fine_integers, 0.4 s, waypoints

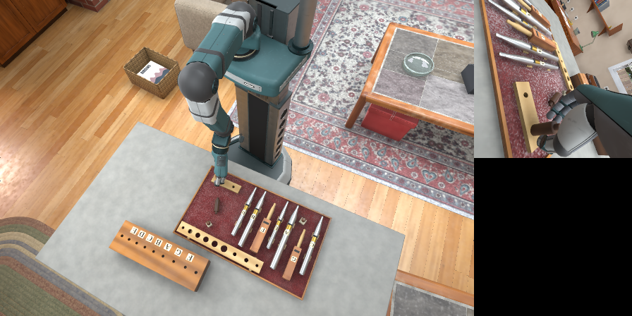R 400 117 58, 17 -21 -96, 77 63 0, 30, tips 15 24 124, 21 70 126, 4 69 125. Base. Camera 693 504 1154, -33 -31 -89, -60 80 -5
39964,11682,5778,12373,26062,-1753,3018,1516,2415,12436,2126,6959,12552,436,6908,12503,0,0,0

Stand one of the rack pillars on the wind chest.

39958,11684,5782,12349,26096,-1695,1559,1524,3142,12438,2127,5943,12563,438,6130,12509,2,0,5
